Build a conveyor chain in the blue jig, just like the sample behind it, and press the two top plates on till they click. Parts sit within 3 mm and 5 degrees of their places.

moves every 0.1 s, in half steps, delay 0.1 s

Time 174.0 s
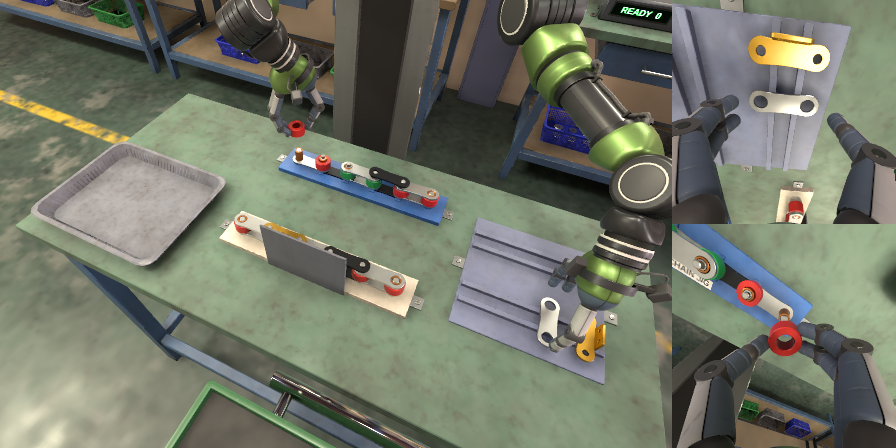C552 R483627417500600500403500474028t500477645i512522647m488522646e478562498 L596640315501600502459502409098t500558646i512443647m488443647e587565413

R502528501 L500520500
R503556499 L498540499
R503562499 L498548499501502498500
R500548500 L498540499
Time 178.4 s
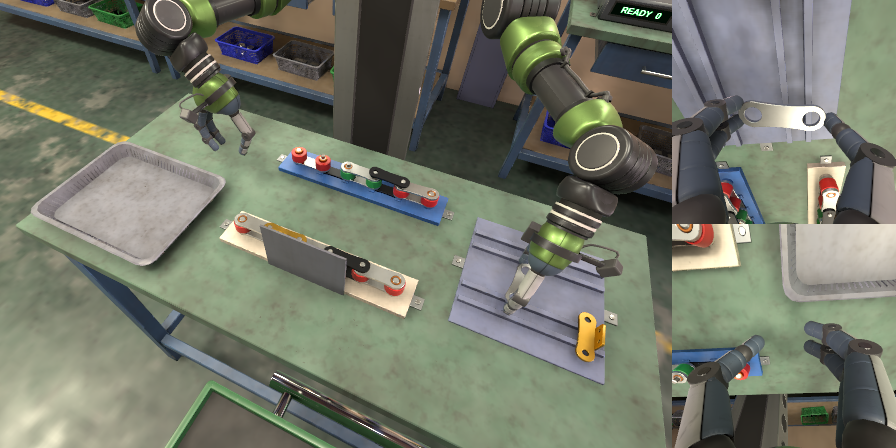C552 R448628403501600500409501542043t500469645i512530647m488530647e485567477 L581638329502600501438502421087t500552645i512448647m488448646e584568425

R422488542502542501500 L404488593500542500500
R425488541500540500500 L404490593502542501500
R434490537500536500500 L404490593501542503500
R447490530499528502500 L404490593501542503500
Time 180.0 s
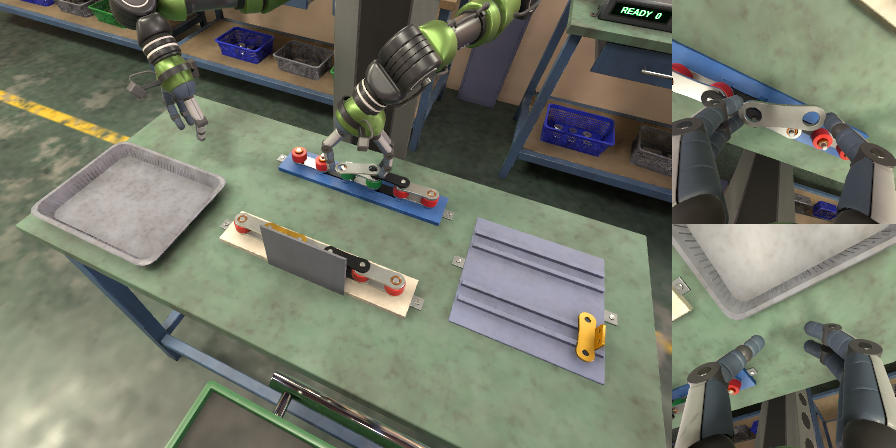C552 R428625412500600500429500571043t500469645i512530647m488530647e488568472 L514631392502600499400502510087t500552645i512448647m488448646e591569452

L402490592502542501500
L406494590502540501500
L419498579502534501500
L436504563502526501500
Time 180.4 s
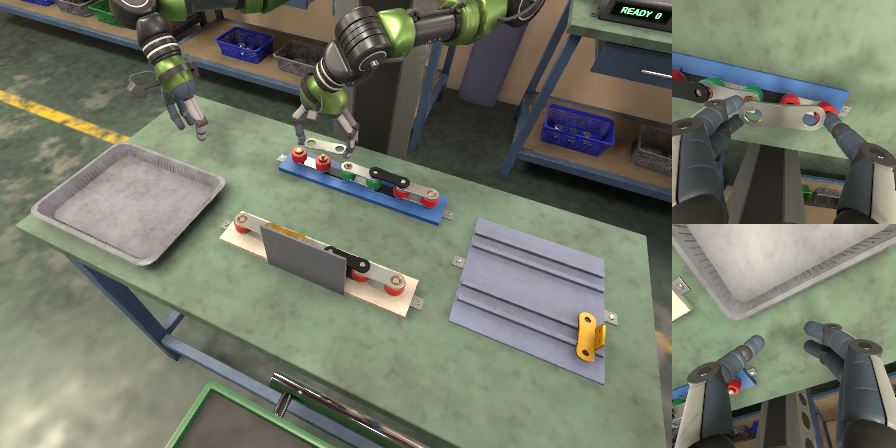C552 R428625412500600500429500571043t500469645i512530647m488530647e488568472 L497629407502600499406502534087t500552645i512448647m488448646e588569446

L460504540
L481502519
hold
hold
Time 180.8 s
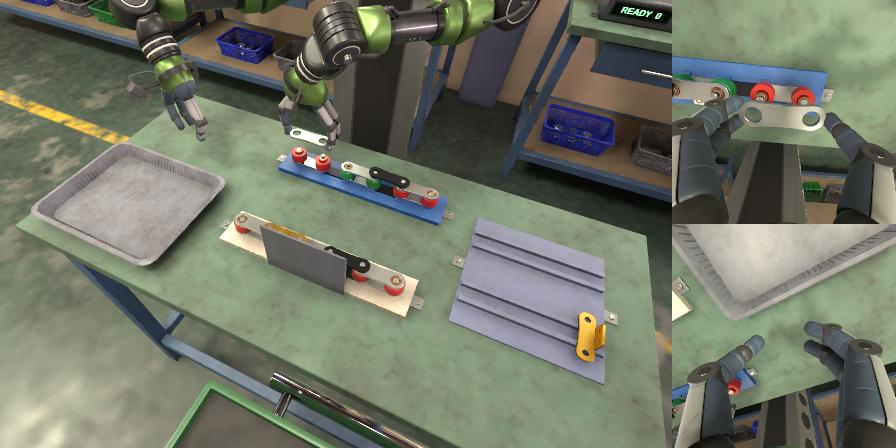C552 R428625412500600500429500571043t500469645i512530647m488530647e488568472 L490630413502600499409502542087t500552645i512448647m488448646e583569443

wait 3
L502500501
R502498501
L504500500
hold
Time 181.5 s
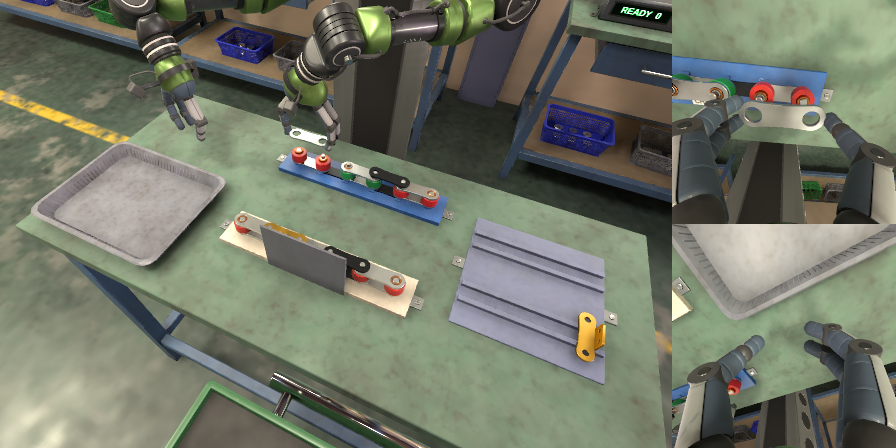C552 R428625412500600500429500571043t500469645i512530647m488530647e488568472 L490630413501600500409501542087t500552645i512448647m488448646e583569443

hold
hold
L500524500498506499500
L500548500496510498500
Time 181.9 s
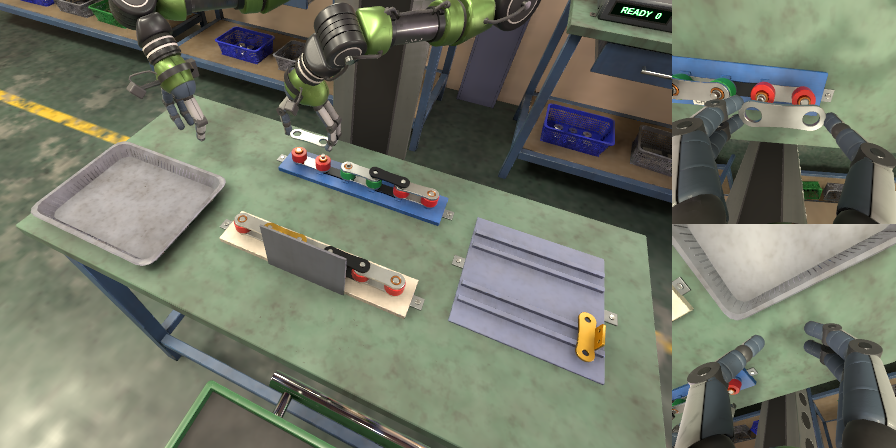C552 R428625412500600500429500571043t500469645i512530647m488530647e488568472 L490630413501600500409501542087t500552645i512448647m488448646e584569443

L500554500
L502542501
L502526501
L501518503
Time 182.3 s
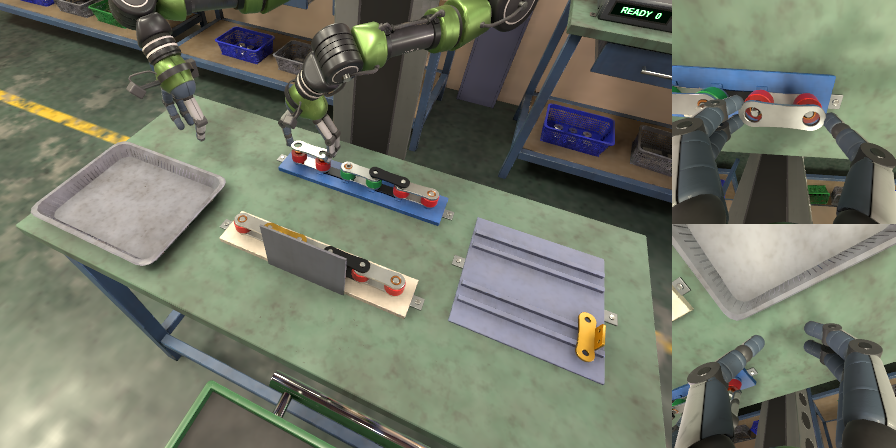C552 R428625412500600500429500571043t500469645i512530647m488530647e488568472 L490639413502600498411503546087t500552645i512448647m488448646e582570442

L501514503
L501512503
hold
hold
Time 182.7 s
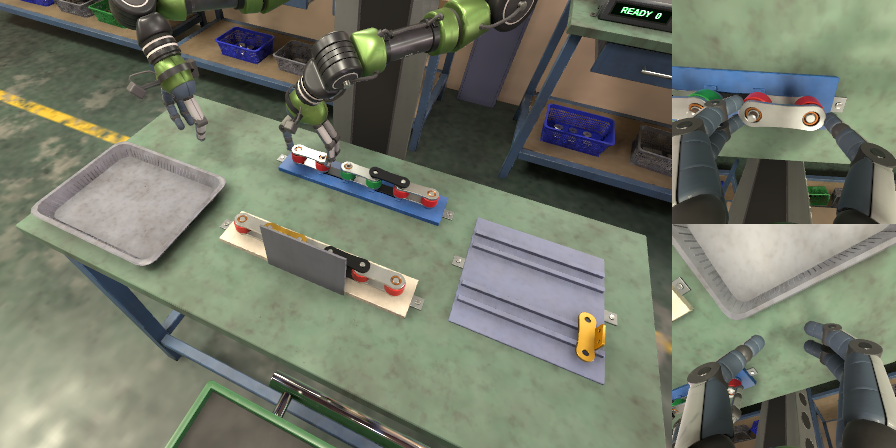C552 R428625412500600500429500571043t500469645i512530647m488530647e488568472 L490642413502600498411503546087t500552645i512448647m488448646e582569442

L502500501
hold
hold
hold
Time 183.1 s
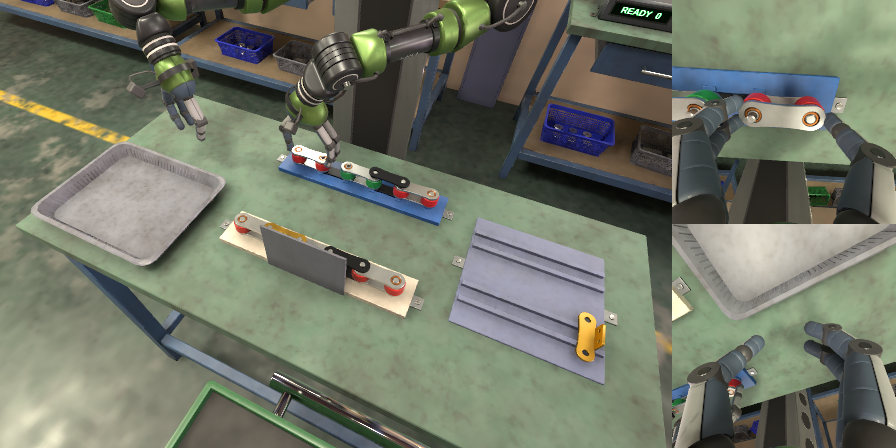C552 R428625412500600500429500571043t500469645i512530647m488530647e488568472 L490642413502600498411503546087t500552645i512448647m488448646e582569442

Lt500495500i500504500m500505500
L502498501t500499500i500500501m500500501
L502496501t500501500i500498500m500498500
L502492501t500503500i500497500m500497500
L504480500t500504500i500497500m500497500
L510466499t500503500
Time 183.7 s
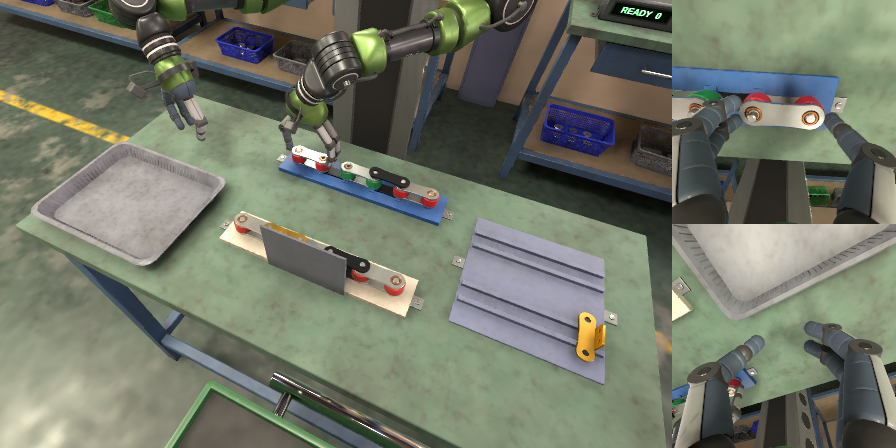C552 R428625412500600500429500571043t500469645i512530647m488530647e488568472 L490641413502600498411503546092t500555645i512446647m488445647e582570442

L534454484t500502500m500499500
L560450469
L588460455502498501500
L604472447501496503500
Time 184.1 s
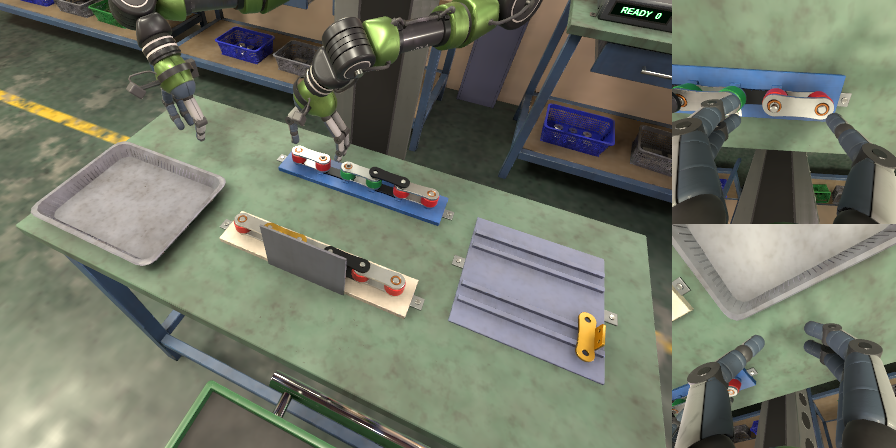C552 R428625412500600500429500571043t500469645i512530647m488530647e488568472 L496634410502600498411503546096t500557645i512444647m488444647e585569444

L613486443
L614494441502498501500
L611498442502498501500
L608500443
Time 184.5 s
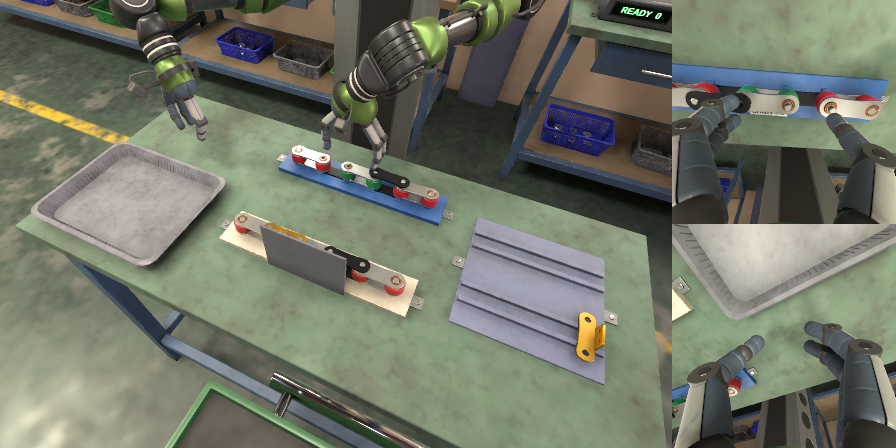C552 R429625412500600500429500571043t500469645i512530647m488530647e488568472 L515631400500600500410500544096t500557645i512444647m488444647e592568452

L595500451500498500500
L578500461500498500500
L547500476
L523500487
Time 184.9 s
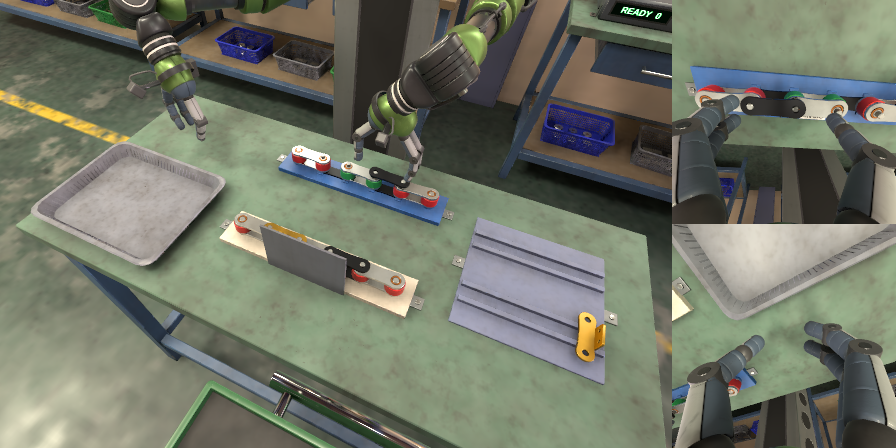C552 R429625412500600500429500571043t500469645i512530647m488530647e488568472 L531631392499600500410499543096t500557645i512444647m488444647e592568458

hold
hold
hold
L511508481
L518516462499498497500
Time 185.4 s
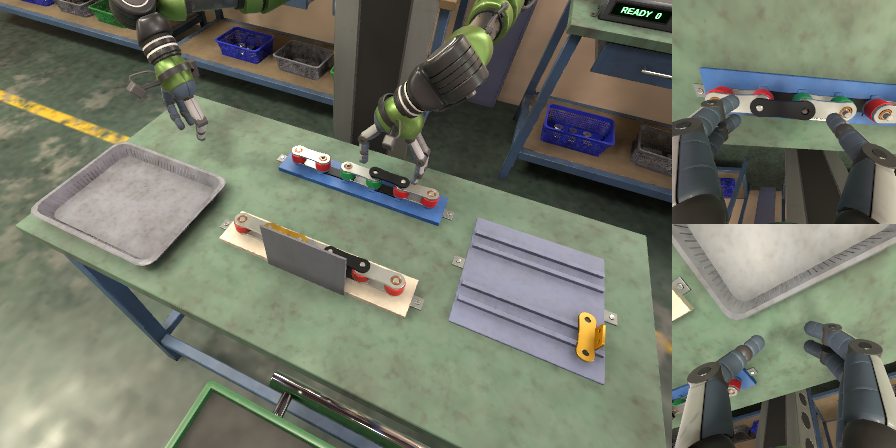C552 R429625412500600500429500571043t500469645i512530647m488530647e488568472 L533631391499600500410499543096t500557645i512444647m488444647e590568458

L521524457
L517528468
L511526483
L506520494
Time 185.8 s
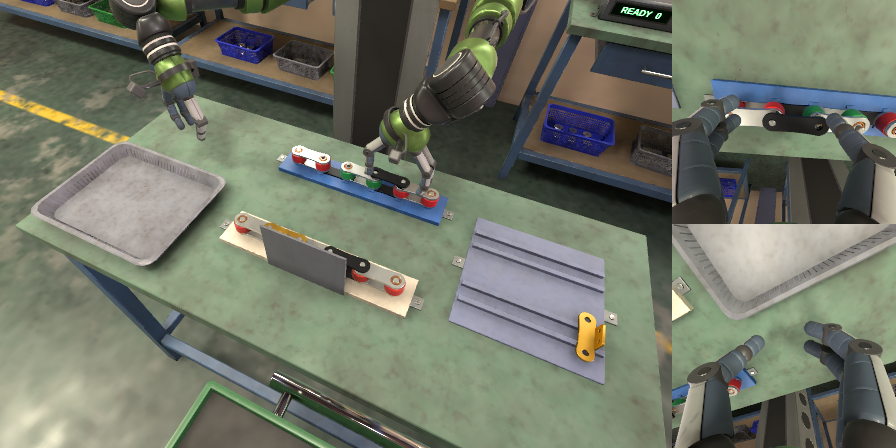C552 R429625412500600500429500571043t500469645i512530647m488530647e488568472 L536635385500600500409500542096t500557645i512444647m488444647e588568455

L504512502
L503506506
L503502506
L503500506
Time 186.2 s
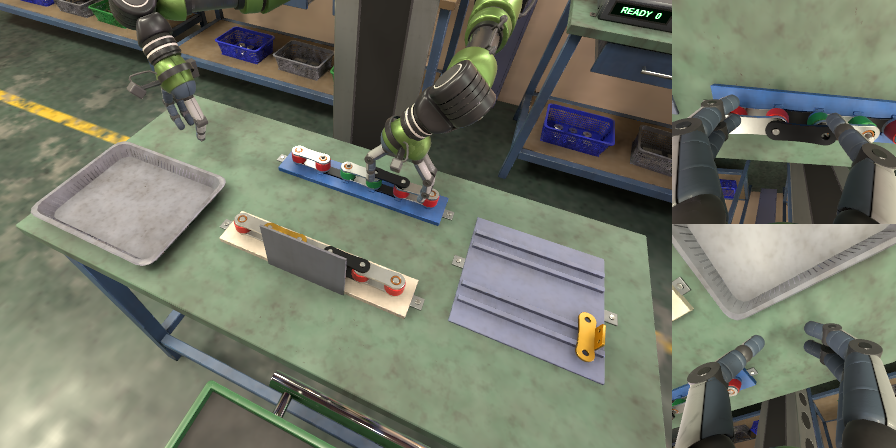C552 R429625412500600500429500571043t500469645i512530647m488530647e488568472 L536637384501600500409501542096t500557645i512444647m488444647e587569454

L503500506
hold
L502500505
L502498505
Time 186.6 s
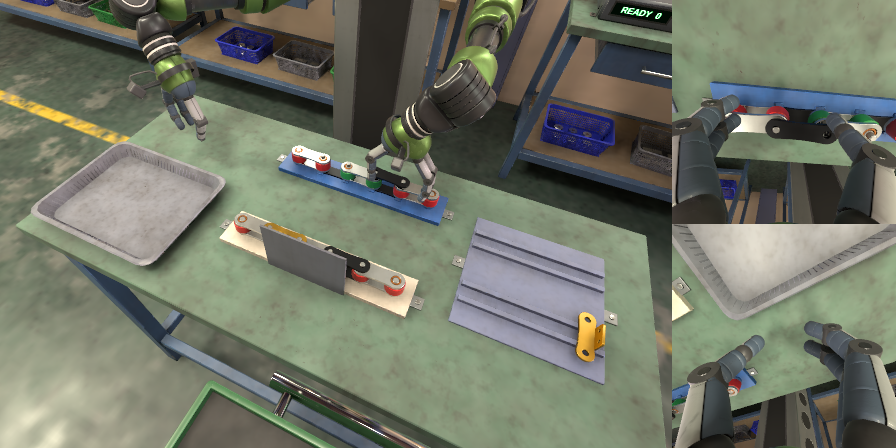C552 R429625412500600500429500571043t500469645i512530647m488530647e488568472 L537638385501600500409501542096t500557645i512444647m488444647e588568455

L503498506
hold
hold
hold
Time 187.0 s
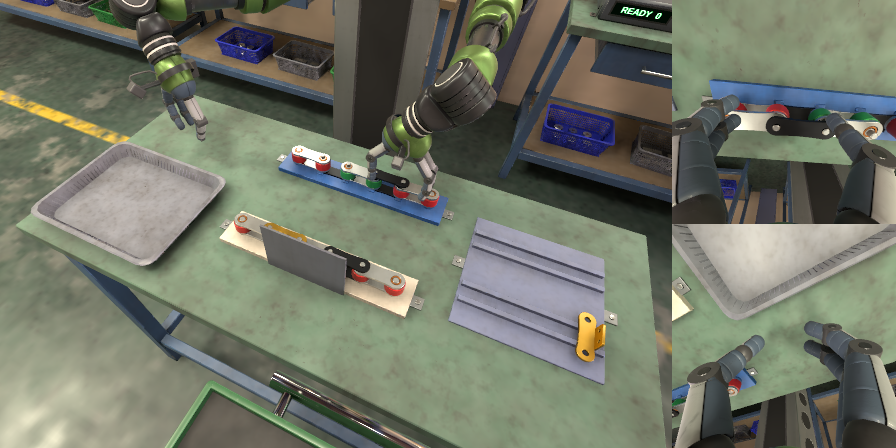C552 R429625412500600500429500571043t500469645i512530647m488530647e488568472 L537638385501600500409501542096t500557645i512444647m488444647e588568456

L508488493500496500500t500499500
L518478483500492500500i500501500m500501500
L536476463500480500500
L552482446500470500500
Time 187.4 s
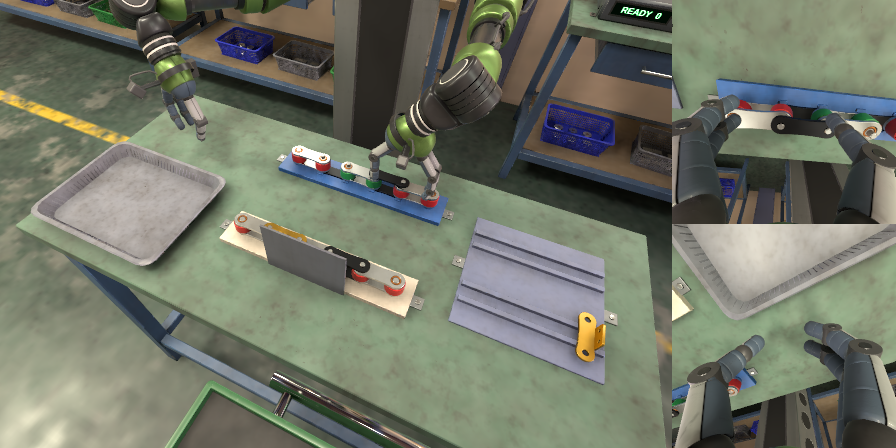C552 R429625412500600500429500571043t500469645i512530647m488530647e488568472 L540635383500600500407500538095t500556645i512444647m488444647e587568456

L563490434500462500500m500501500
L569498428500458500500
L571502427498456499500
L572504426498456499500
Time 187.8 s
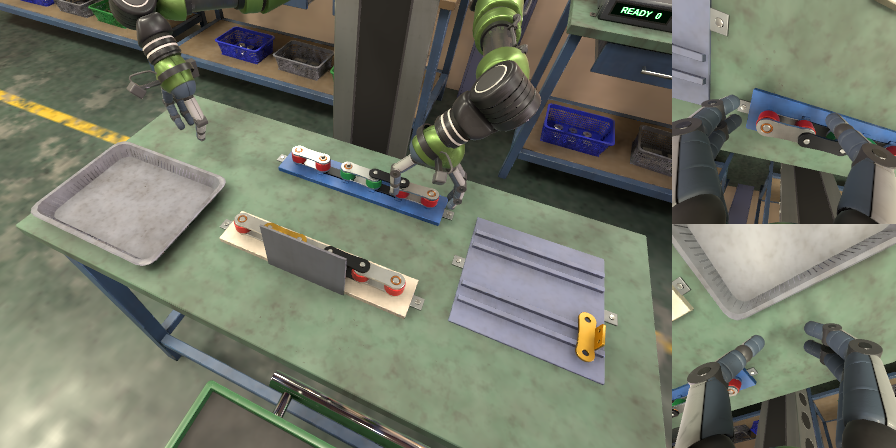C552 R429625412500600500429500571043t500469645i512530647m488530647e488568472 L551634371500600500401500515095t500556645i512445647m488445647e584569452

L571506427499456497500
L571506425499456497500
L571508427499456497500
L572506426498456499500
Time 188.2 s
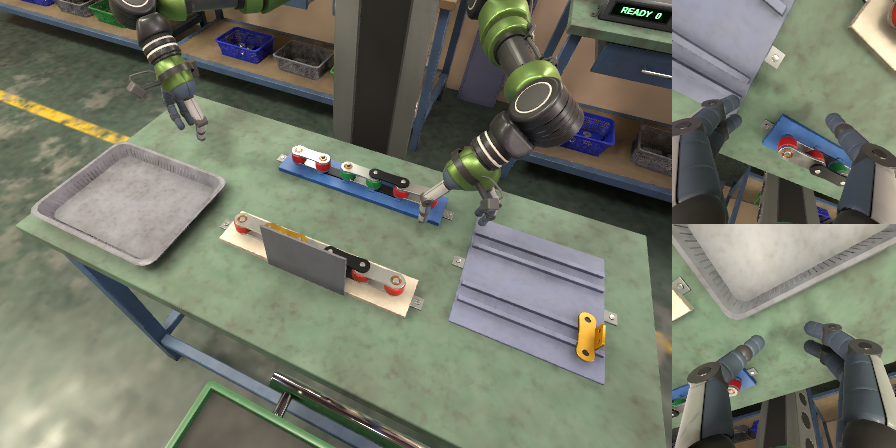C552 R429625412500600500429500571043t500469645i512530647m488530647e488568472 L562635359500600500400501491095t500556645i512445647m488445647e582569447

L572506426498458499500
L570506426498458499500
L570506426499456497500
L570506426499456497500
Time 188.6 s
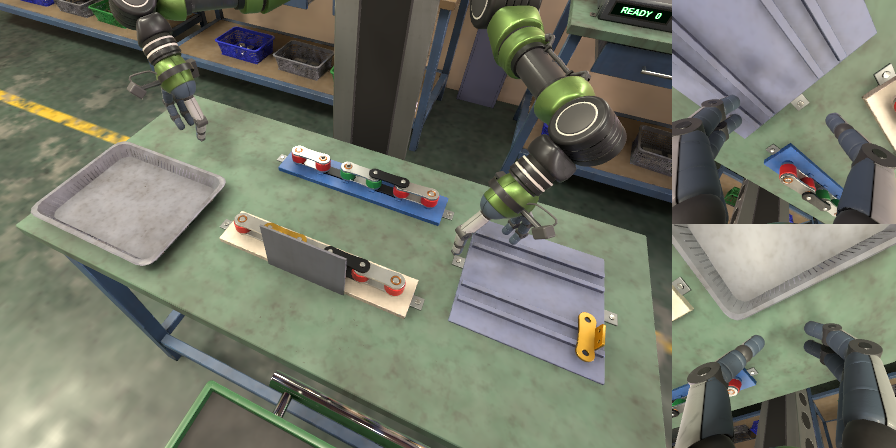C552 R429625412500600500429500571043t500469645i512530647m488530647e488568472 L574637346500600500406501466095t500556645i512445647m488445647e582569438

L572506426500456500500
L571506427500456500500
L571506427498456499500
L570506426499456497500
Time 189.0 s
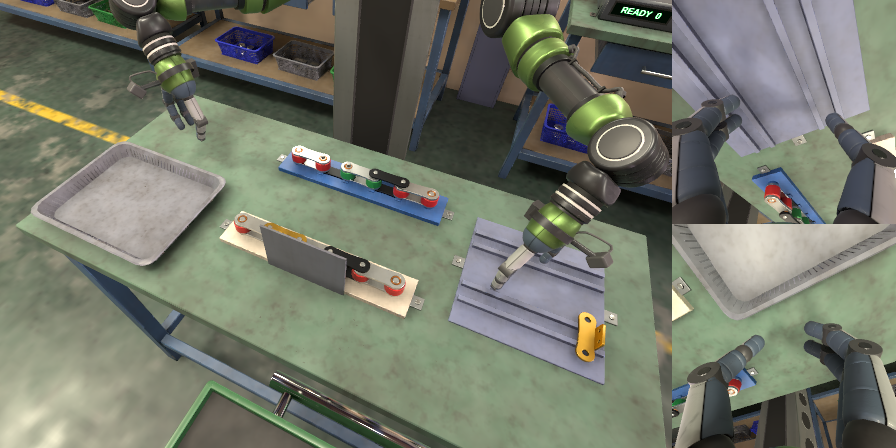C552 R429625412500600500429500571043t500469645i512530647m488530647e488568472 L587638333500600501418501443095t500556645i512445647m488445647e584568428

L570506426499458497500
L570504426498458499500
L570504426498458499500
L569504428498458499500
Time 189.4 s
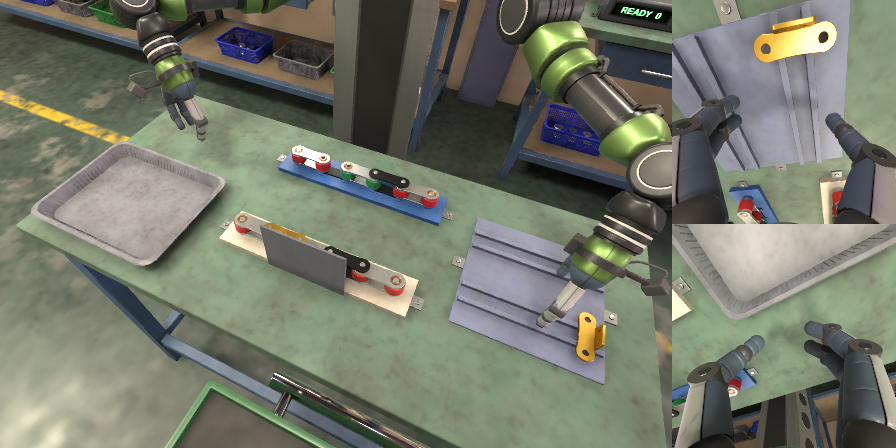C552 R429625412500600500429500571043t500469645i512530647m488530647e488568472 L599639320500600501435501424095t500556645i512445647m488445647e588566416

L561504438498462499500
L547502451498470499500
L529500472500482500500
hold
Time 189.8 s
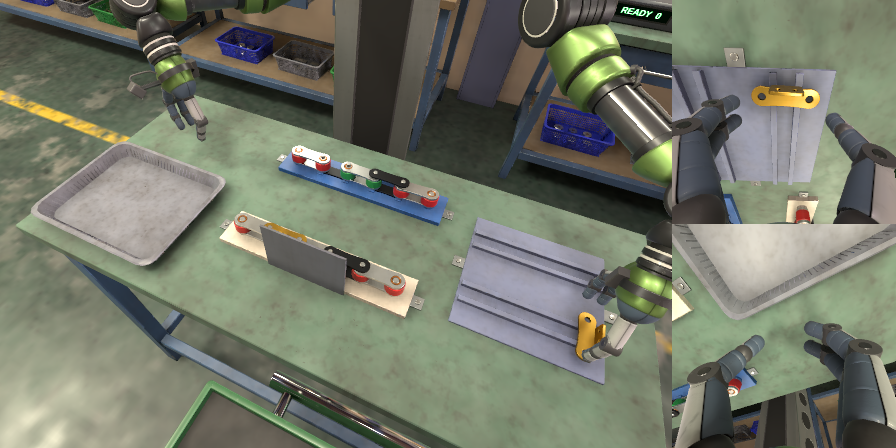C552 R429625412500600500429500571043t500469645i512530647m488530647e488568472 L609640310500600501453501412095t500556645i512445647m488445647e593561405

L503498499
hold
hold
hold
hold
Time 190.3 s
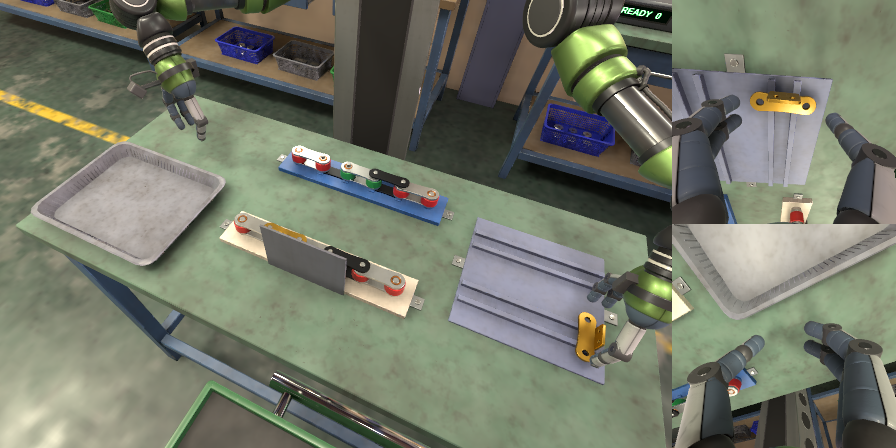C552 R429625412500600500429500571043t500469645i512530647m488530647e488568472 L610640309500600501455501411095t500556645i512445647m488445647e594560403

hold
L496498503
hold
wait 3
L502522501499500497500
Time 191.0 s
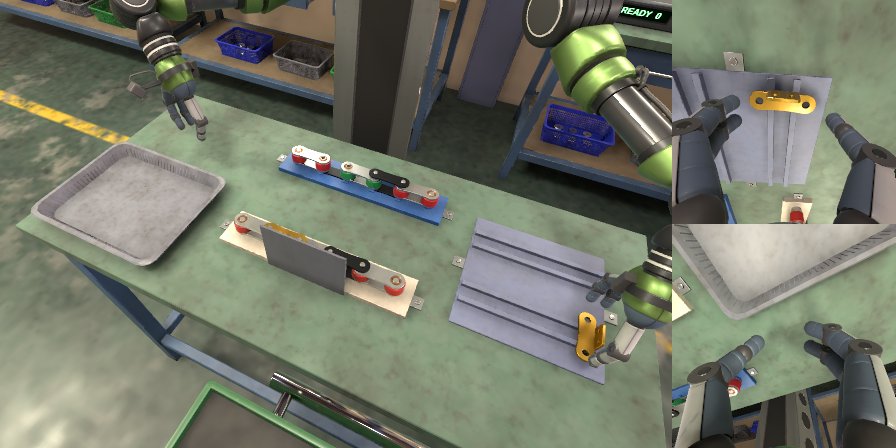C552 R429625412500600500429500571043t500469645i512530647m488530647e488568472 L609640309500600501455501411095t500556645i512445647m488445647e593561404

L502542501
L502550501
L500542500
L500524500
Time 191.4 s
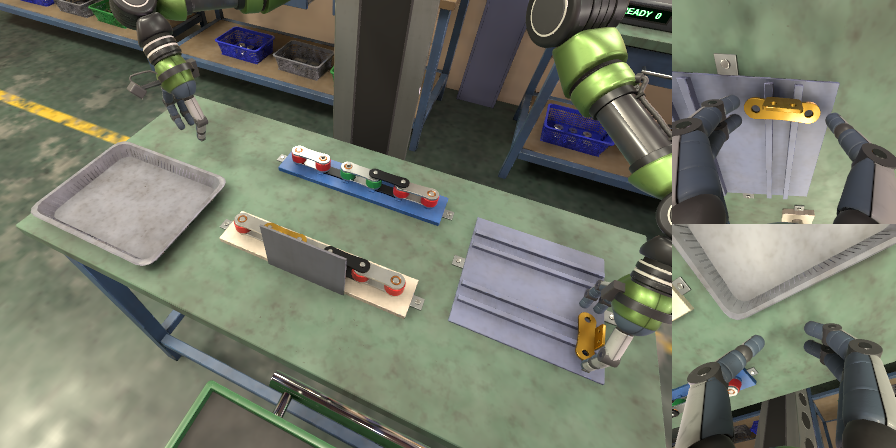C552 R429625412500600500429500571043t500469645i512530647m488530647e488568472 L610647309501600501455502411095t500556645i512445647m488445647e594559402

L499512502
hold
L501498503
hold
hold
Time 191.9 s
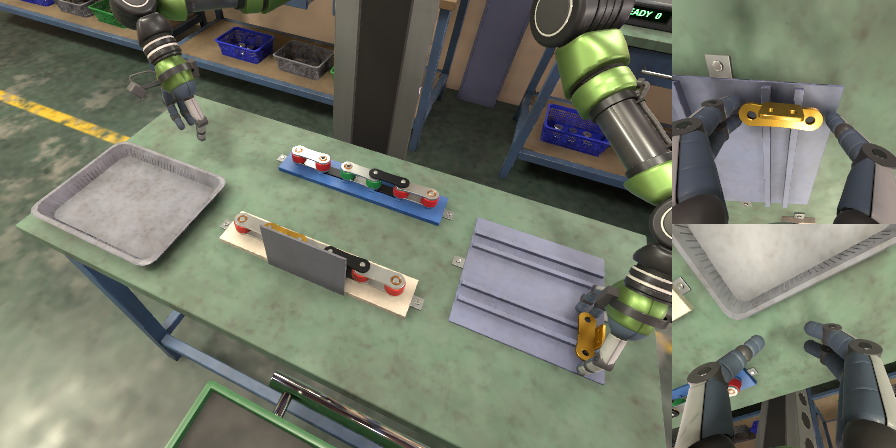C552 R429625412500600500429500571043t500469645i512530647m488530647e488568472 L610649309501600501455502411095t500556645i512445647m488445647e594559400

hold
Lt500494500i500508500m500508500
Li500511500m500511500
Lt500494500m500505500
Lt500499500i500499500m500498500
Lt500494500i500501500m500502500
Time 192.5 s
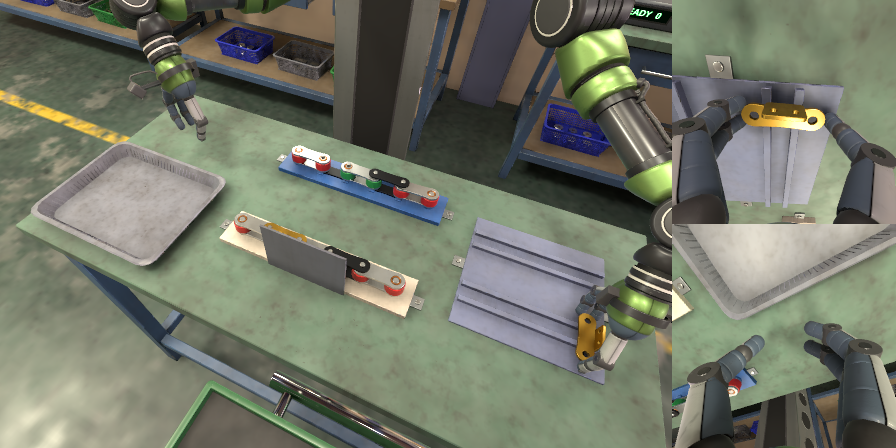C552 R429625412500600500429500571043t500469645i512530647m488530647e488568472 L610649309501600501455502411085t500553645i512452647m488450647e594559400

Lt500490500i500504500m500506500
Lt500488500i500508500m500510500
Lm500510500
Lt500489500i500510500m500511500
L499494502
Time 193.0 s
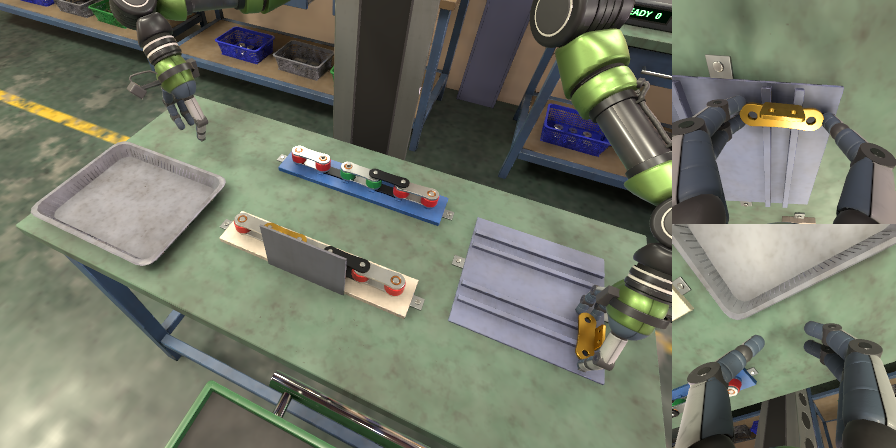C552 R429625412500600500429500571043t500469645i512530647m488530647e488568472 L610649309501600501455502411083t500550645i512451647m488450646e594559400

L497484505
L492468511500502500500
L474454527500510500500
L451444548500522500500
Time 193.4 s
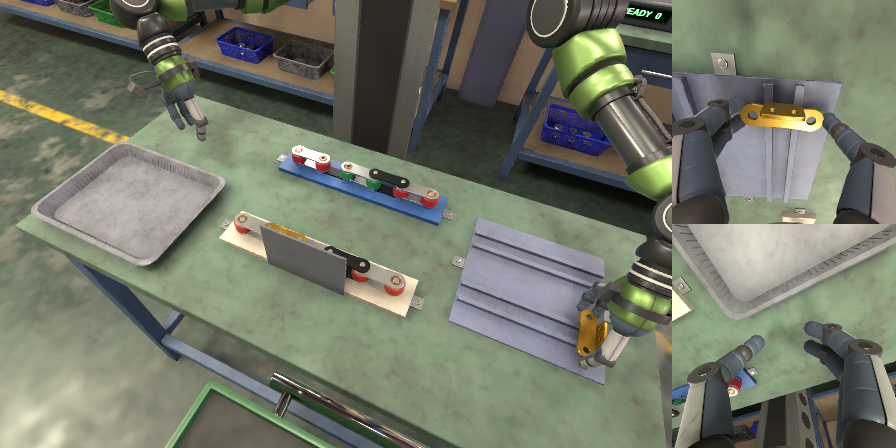C552 R429625412500600500429500571043t500469645i512530647m488530647e488568472 L609646309501600501454502411083t500550645i512451647m488450646e594559402

L430448571500532500500
L415460586500538500500
L407472591502540501500
L404482593502540501500
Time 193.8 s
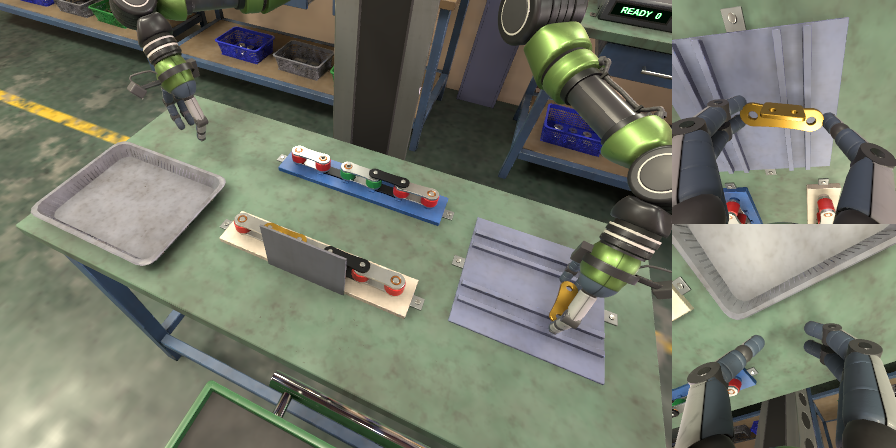C552 R429625412500600500429500571043t500469645i512530647m488530647e488568472 L597638321502600501439502421083t500550645i512451647m488450646e588565415

L404488593502540501500
L404492593502540501500
L404490593501540503500
L404490593499542502500
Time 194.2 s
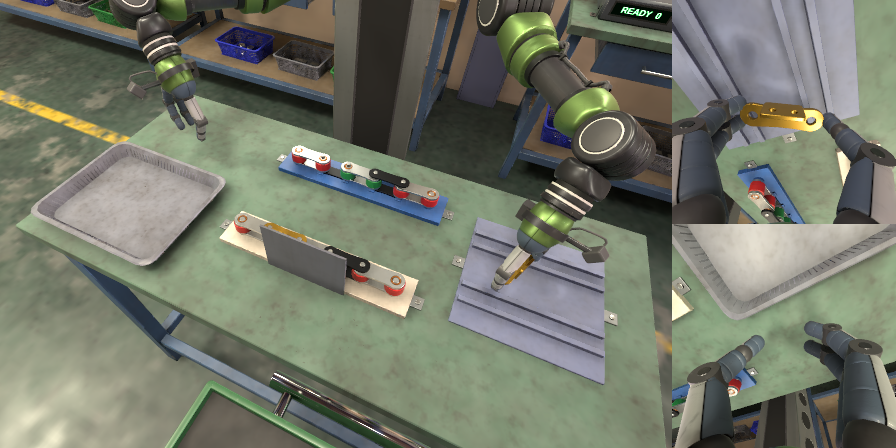C552 R429625412500600500429500571043t500469645i512530647m488530647e488568472 L580636336502600501422502438083t500550645i512451647m488450646e583569430

L405490594499542502500
L405490594502540501500
L405490594502540501500
L405490594502540501500
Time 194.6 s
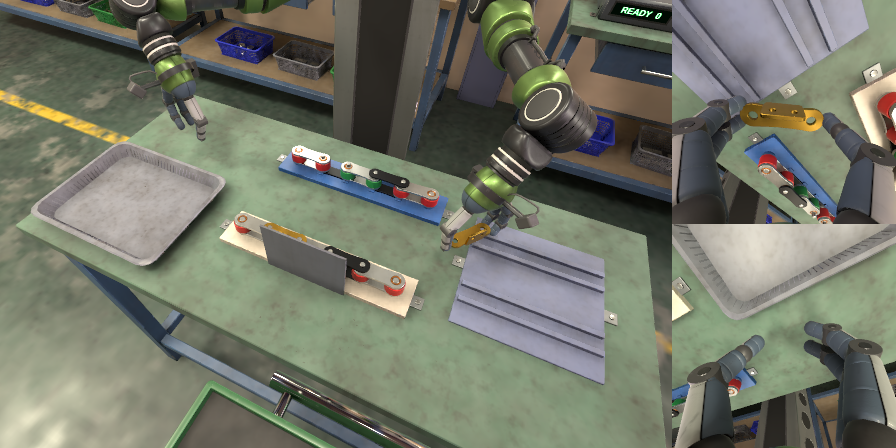C552 R429625412500600500429500571043t500469645i512530647m488530647e488568472 L563635352502600500409502459083t500550645i512451647m488450646e582569444

L405490594502540501500
L406490593501540503500
L405490594501540503500
L405490594501540503500
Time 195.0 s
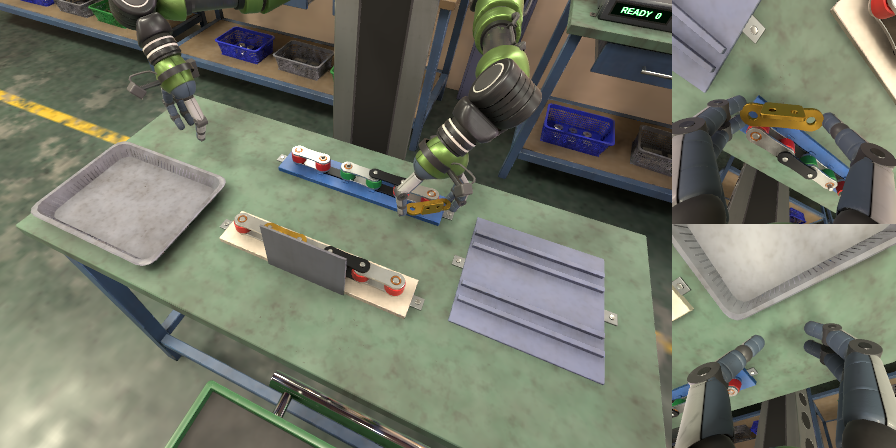C552 R429625412500600500429500571043t500469645i512530647m488530647e488568472 L547633368502600500402502482083t500550645i512451647m488450646e584569453

L404490593502540501500
L404490593502540501500
L405490592502542501500
L405490594501542503500
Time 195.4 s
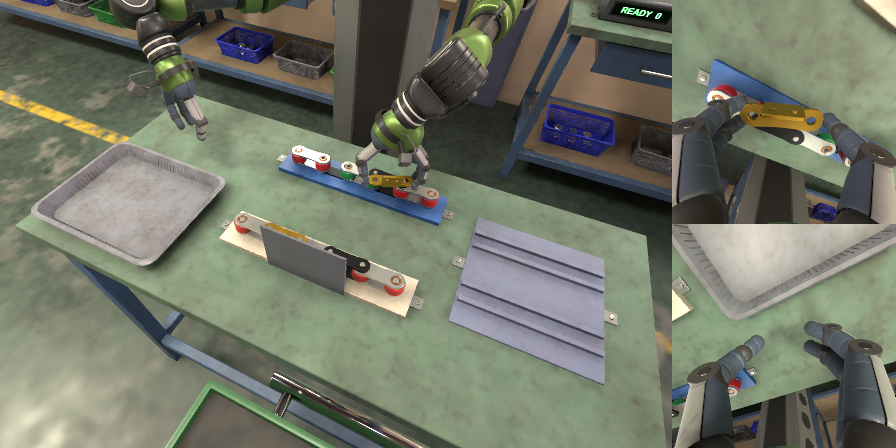C552 R429625412500600500429500571043t500469645i512530647m488530647e488568472 L530632384503600500400503506083t500550645i512451647m488450646e590568457

L405490594501540503500
L405490592501540503500
L411490584502536501500
L424492573502532501500
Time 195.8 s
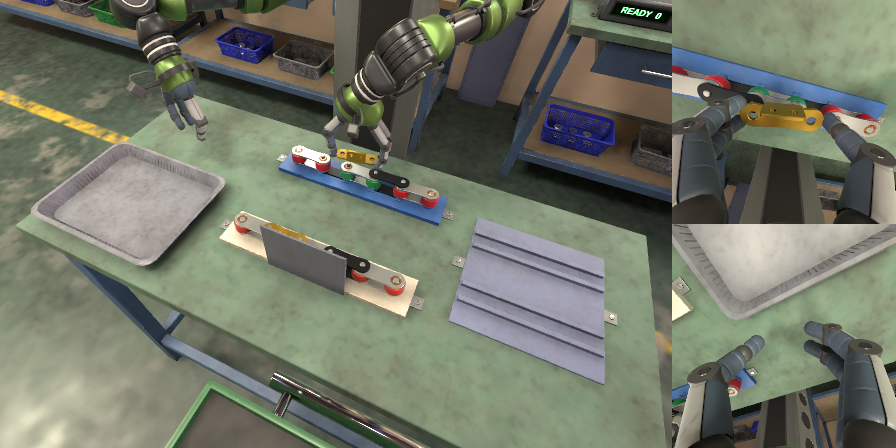C552 R429625412500600500429500571043t500469645i512530647m488530647e488568472 L514630399502600499405502530083t500550645i512451647m488450646e593568453

L446494553502522501500
L470496529
hold
hold
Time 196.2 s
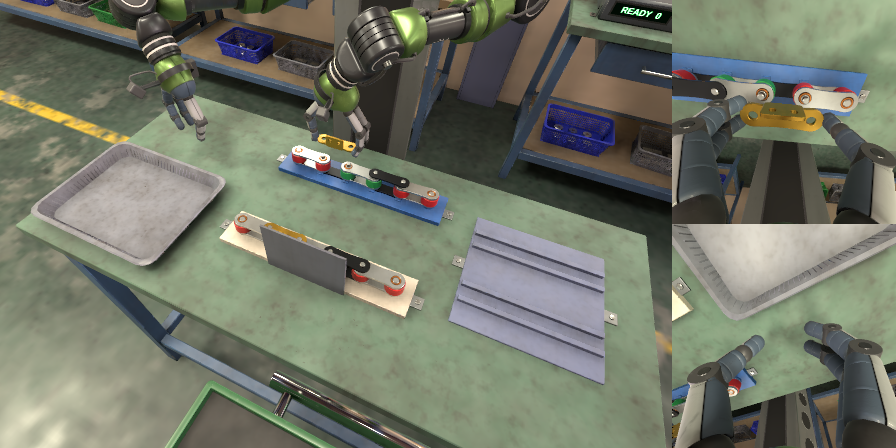C552 R428625412500600500429500571043t500469645i512530647m488530647e488568472 L505629408502600499409502542083t500550645i512451647m488450646e591569448

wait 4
L502500501
hold
hold
L503508495497500501500
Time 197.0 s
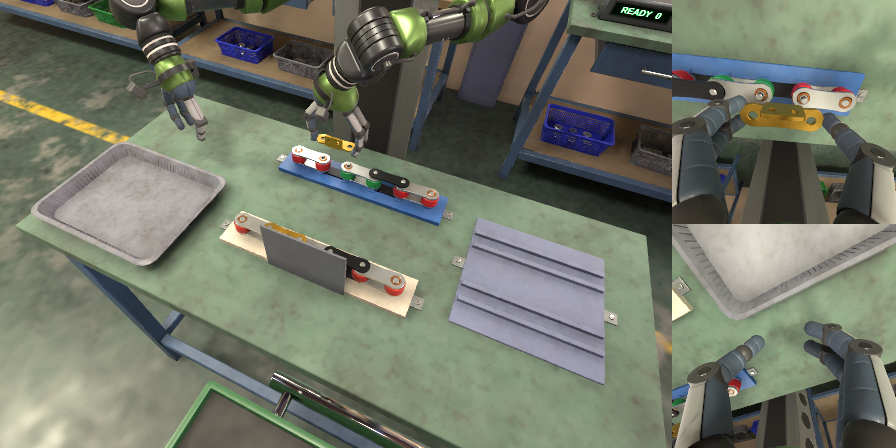C552 R428625412500600500429500571043t500469645i512530647m488530647e488568472 L505629408502600499409502542083t500550645i512451647m488450646e591569449

L502518492495500502500
L502528492
L502532496
L501530498
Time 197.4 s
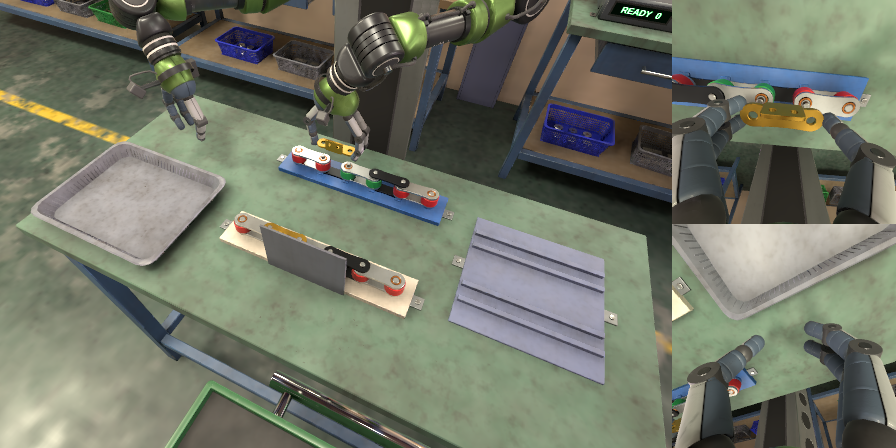C552 R428625412500600500429500571043t500469645i512530647m488530647e488568472 L505632407501600498409502542083t500550645i512451647m488450646e591569449

L502528501
L500522500
L501518503
L501514503
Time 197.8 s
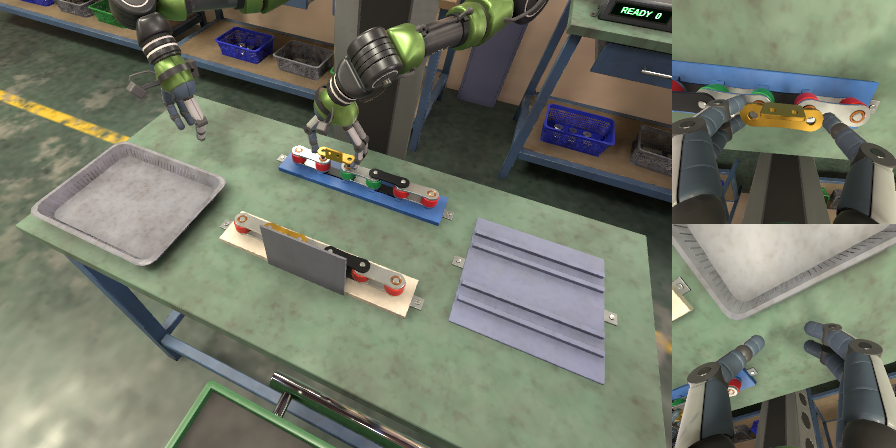C552 R428625412500600500429500571043t500469645i512530647m488530647e488568472 L505637406501600497409502542083t500550645i512451647m488450646e591569448

L501510503
hold
L502504501
hold
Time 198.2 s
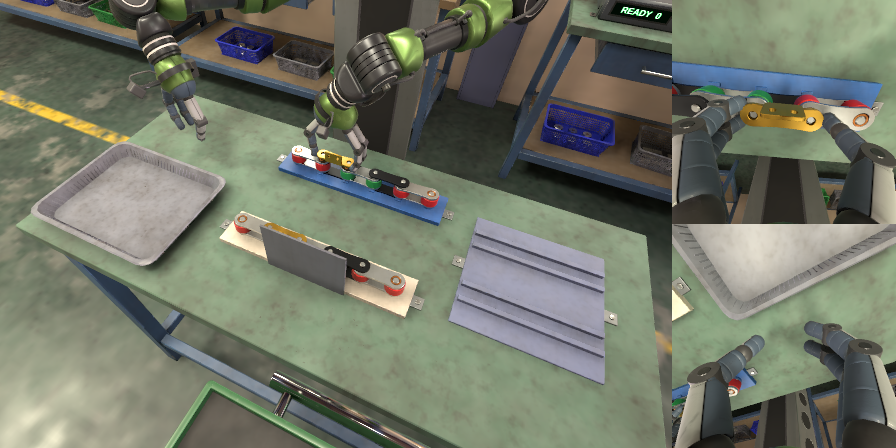C552 R429625412500600500429500571043t500469645i512530647m488530647e488568472 L505639406501600497409502542083t500550645i512451647m488450646e591569448

hold
Lt500492500i500506500m500508500
L504500502t500497500i500502500m500503500
Lt500501500i500499500m500499500
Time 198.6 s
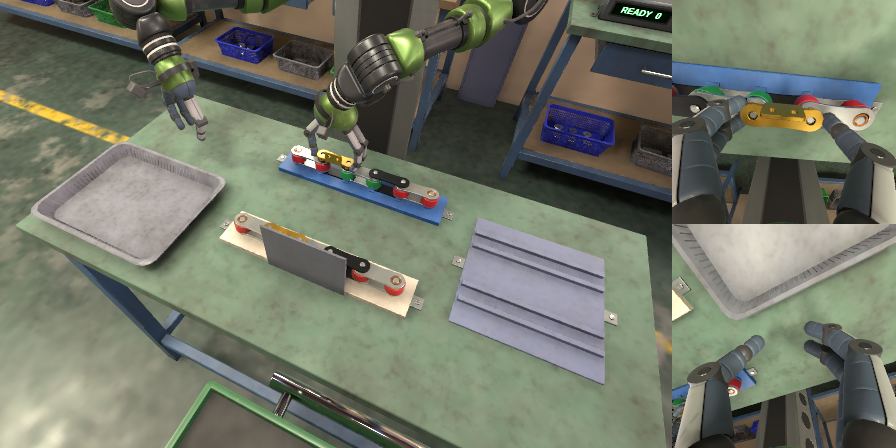C552 R429625412500600500429500571043t500469645i512530647m488530647e488568472 L504639406500600498409501542083t500550645i512451647m488450646e591569448

L502498501t500502500i500498500m500498500
L502492501t500503500i500497500m500497500
L502484501502498501500t500504500i500496500m500496500
L502476501504498502500i500497500m500498500
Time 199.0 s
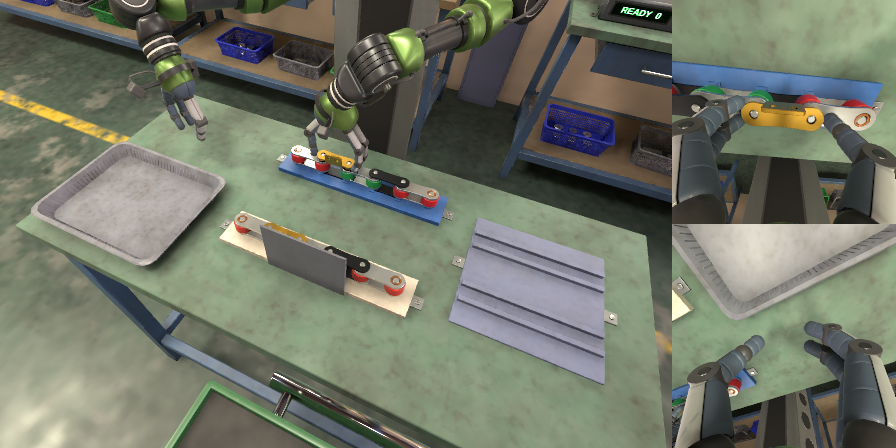C552 R428625412500600500429500571043t500469645i512530647m488530647e488568472 L505639406501600497409502542087t500553645i512449647m488448646e591569448

L502474501505500503500
L502480501
Lt500500501
hold
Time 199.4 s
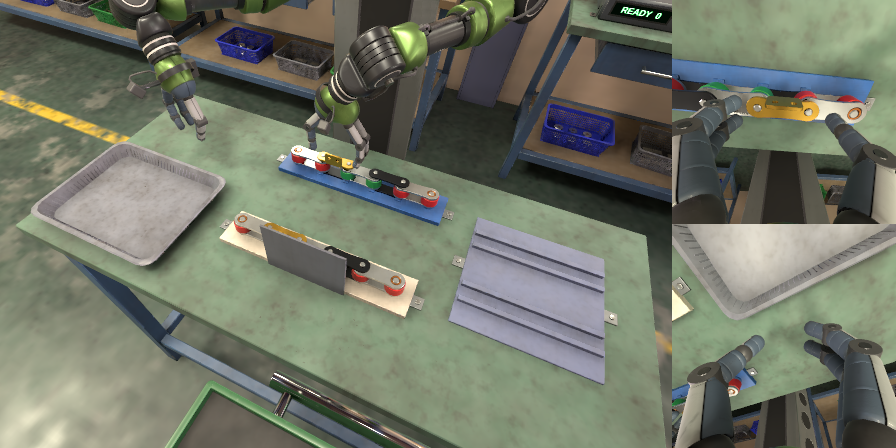C552 R428625412500600500429500571043t500469645i512530647m488530647e488568472 L505635406500600500409500542093t500556645i512447647m488446646e591569449

hold
Lt500499500
Lt500496500i500504500m500505500
L499498502501500498500t500488500i500511500m500513500
Lt500488500i500511500
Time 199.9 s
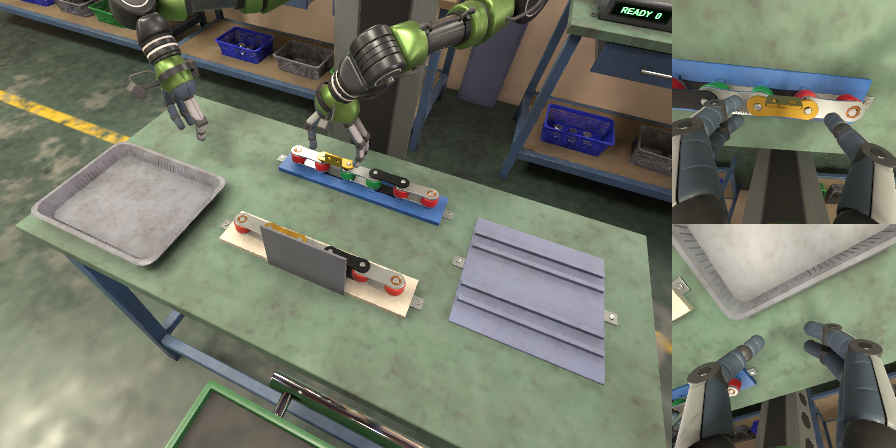C552 R428625412500600500429500571043t500469645i512530647m488530647e488568472 L505635406500600500409500542089t500554646i512448647m488448646e591569449

Lt500495500i500503500m500504500
Lt500480498i500515499m500515499
L499500502t500495500i500504500m500504500
Lt500478496i500518498m500518498
